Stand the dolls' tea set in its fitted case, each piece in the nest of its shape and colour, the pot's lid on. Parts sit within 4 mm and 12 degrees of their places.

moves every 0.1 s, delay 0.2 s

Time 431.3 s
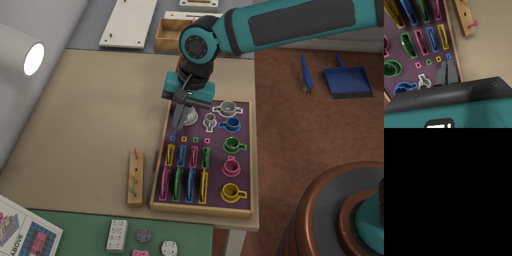C550 R491667389477596486403478511003

hold
hold
hold
hold
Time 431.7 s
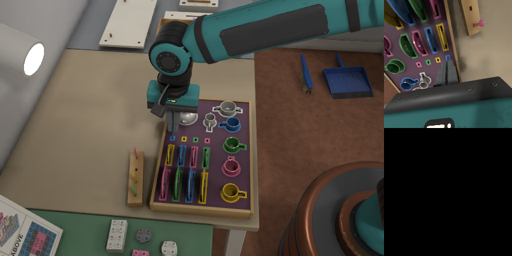C550 R488668388495600497401495509002

R500505498501500497500
R499510498502500495500
R498512498
R499510498
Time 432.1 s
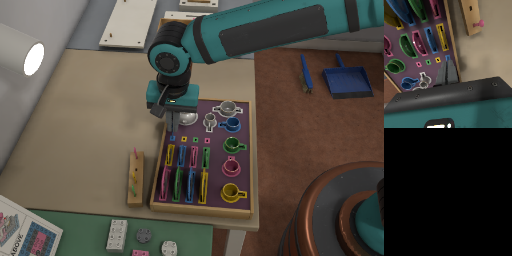C550 R488668387496600498400496509002

R500505499501500499500
R501502499501500500512
hold
hold
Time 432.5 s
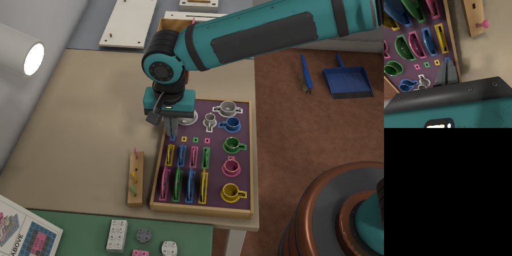C550 R488672387500600500400500509002

hold
R500496500
R500486499
R498474495500499500500
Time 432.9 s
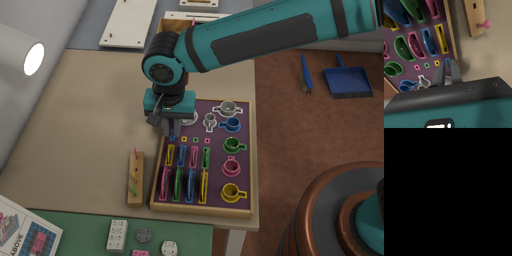C550 R488672387500600500400500509014

R489468481500497500500
R478469465500495500503
R468476451500493500500
R463484443500492500500
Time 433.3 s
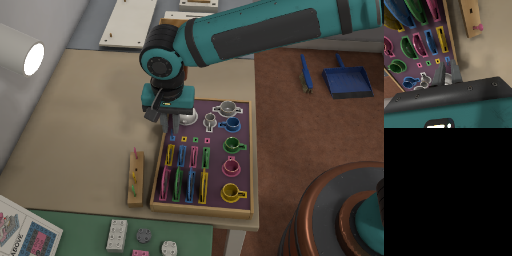C550 R487666385500600500400500508014

R463493441499492500500
R465502443499492500500
R472512455499494500500
R481518469499496501500
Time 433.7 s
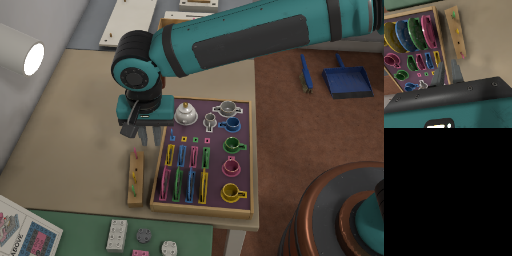C550 R474660366500600501400500499017

R490515483
R496508492499499501500
hold
hold
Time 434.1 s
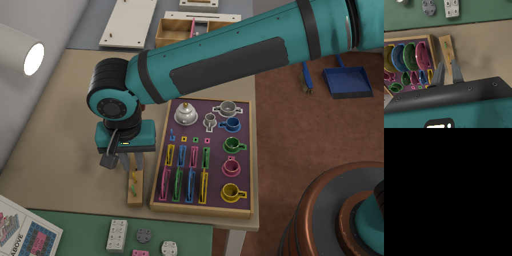C550 R468665356500600500400500494017

hold
hold
R501508501500499500500
R501517502
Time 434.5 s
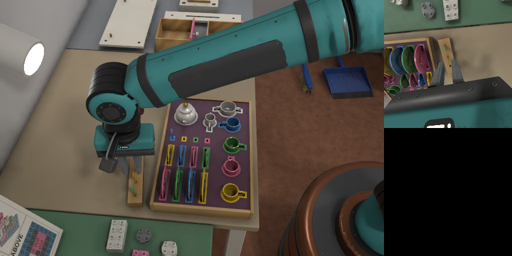C550 R468665356500600500400500494017

R501521502
R501517501
R501510500
hold
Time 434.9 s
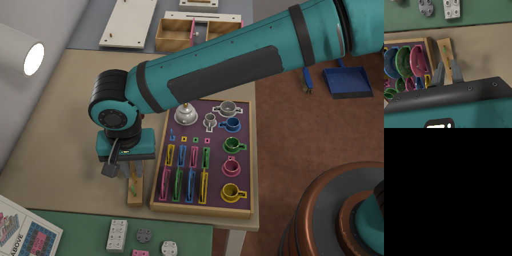C550 R468671356500600500400500493017

hold
hold
R501499501500500500483
hold
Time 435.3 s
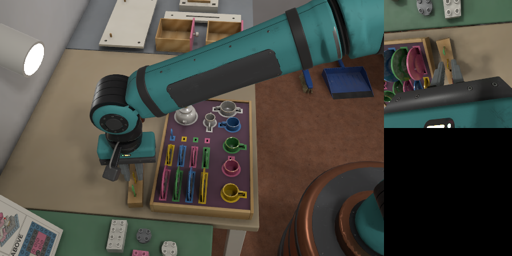C550 R468672356500600500400500493017

hold
hold
R501497500
R501487500
R502476501
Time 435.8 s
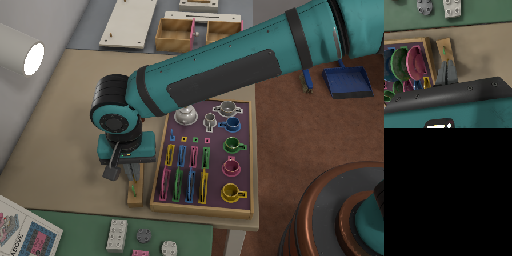C550 R468672356500600500400500493002

R510467510498501503500
R520464520495502506500
R530466530493503509500
R536469537491504511500
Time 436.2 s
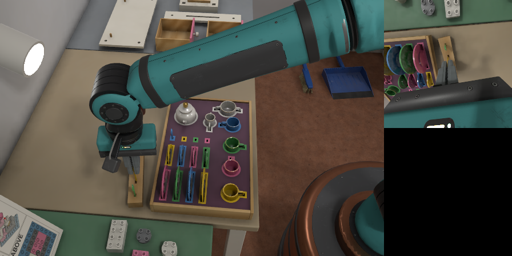C550 R469666358499600499400499494002

R540476541491505512500
R542481543491506512500
R543488544491506512500
R543495544491507512500
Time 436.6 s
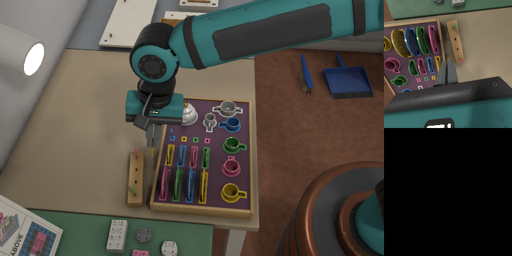C550 R480656369486598489401486499002

R539507540492507512500
R534518534492506512500
R524526523495505509500
R514527513497503505500
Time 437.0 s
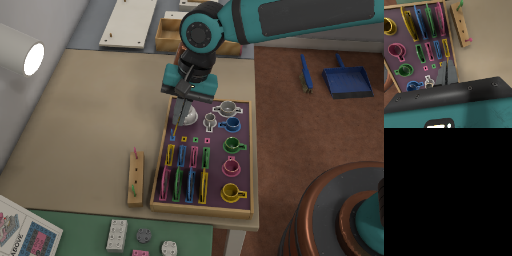C550 R493656383472594480404473508002

R507519506
R503510502
hold
hold
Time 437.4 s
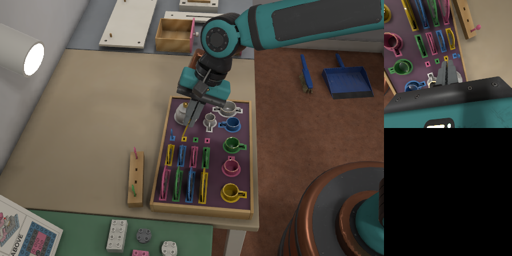C550 R497664388466591477406468512002

hold
R501503499
R501506499500500501500
R501507500
R502505501
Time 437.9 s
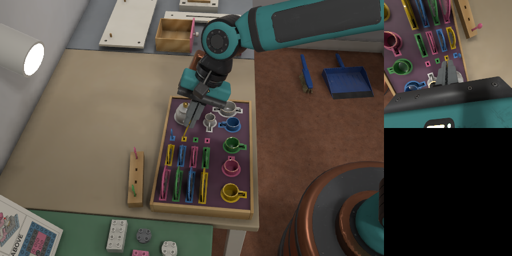C550 R498665388466591478406468512002

R503503502
R504501502
R505500503
R505500503501501498500
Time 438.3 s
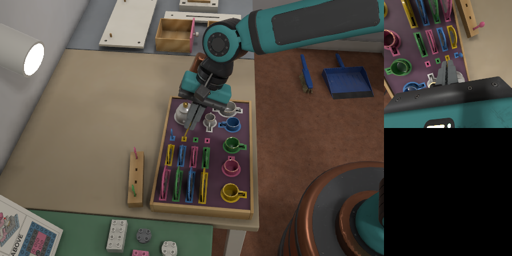C550 R498667388465591477406467512002

R501499500505501492500
R497499497510500484500
R493500494515500476500
R490502492517500473500
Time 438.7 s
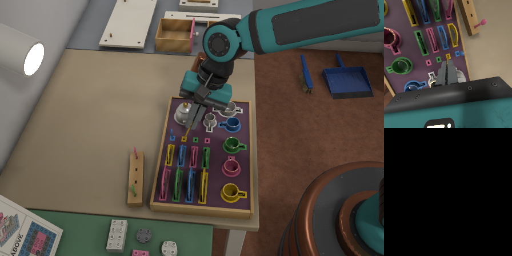C550 R498667389471594481405473512003

R492502494513500479500
R495501496508500488500
hold
hold
